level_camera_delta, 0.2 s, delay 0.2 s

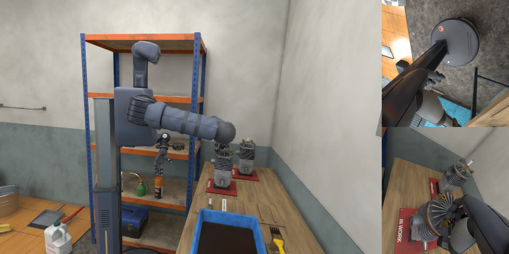R 196 349 1107, 0 100 0, 69 -1 73, 6, tips 17 32 106, 18 62 108, 6 44 74, -10 40 66, -21 39 60. L -133 483 1114, 42 40 -81, 60 -80 -9, 96, tips 15 12 123, 21 -106 124, 4 -106 125, -13 -107 122, -28 -104 102. Base. Camera 602, 1 18 98, 100 -5 0

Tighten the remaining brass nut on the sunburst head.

R500500500500500500494t502509495i502488495m500500499r500500499l500501498 L500500500 B500500500
